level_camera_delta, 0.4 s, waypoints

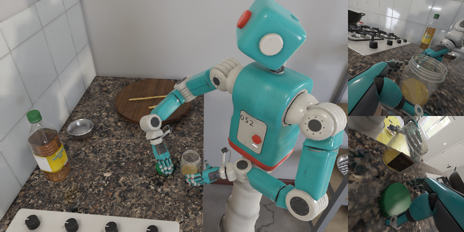R -37 728 639, 0 100 0, 50 0 -87, 63, tips 10 -7 80, 14 71 80, 3 75 79, -8 76 77, -19 74 64. L 70 707 600, -63 38 68, 73 0 68, 63, tips 10 19 75, 14 -81 75, 3 -81 76, -8 -81 74, -19 -79 60. Camera 748, 0 62 78, 100 1 0

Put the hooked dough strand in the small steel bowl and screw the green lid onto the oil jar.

R499509499500500500500t500492498i500504499m500501501r500500500l500500500 L493506509501499500500t500500500i500500500m500500500r500500500l500500500
